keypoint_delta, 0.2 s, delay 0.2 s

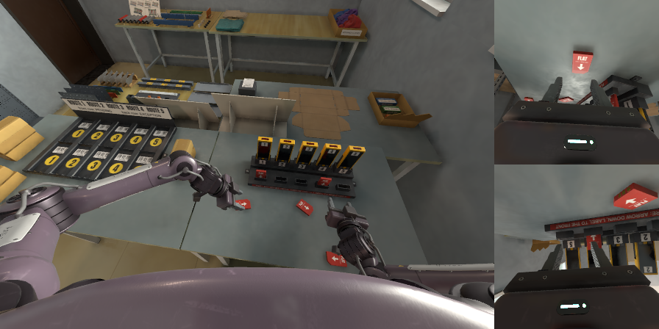R 341 618 266, 24 50 83, -96 0 28, 55. L -28 631 286, 50 87 6, -13 1 99, 55. Base. Head 0 54. Camera 1551, 0 81 58, 100 0 0

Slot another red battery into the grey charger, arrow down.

R496499500 L496500500 B500499500
